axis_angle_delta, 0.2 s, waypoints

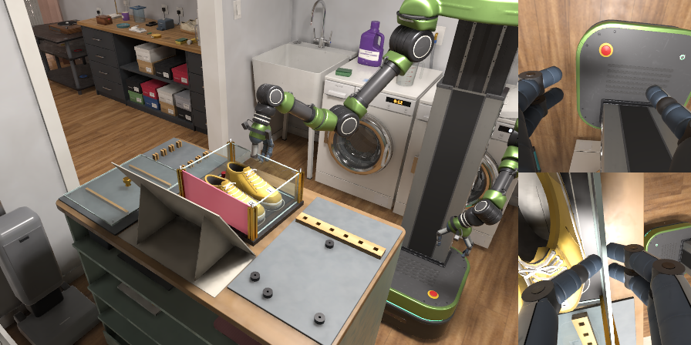R 610 -517 994, -14 2 -99, -99 6 14, 3, tips 0 -11 145, 12 9 147, -12 9 147. L 186 140 586, 0 0 -100, 0 -100 0, 83, tips 0 51 145, 12 -49 147, -12 -50 146. Base. Camera 1617 195 1748, -68 -49 -55, -59 81 0

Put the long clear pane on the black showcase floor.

right position: 0.0 0.0 0.4; gripper: 2.3; thumb: 0.0 -1.2 0.0; index: 0.0 1.3 0.0; middle: 0.0 1.3 0.0
left position: 0.0 0.0 0.0; rotation: 0.55 0.84 -0.03 0.1; gripper: 8.4; thumb: 0.0 0.0 0.0; index: 0.0 0.0 0.0; middle: 0.0 0.0 0.0
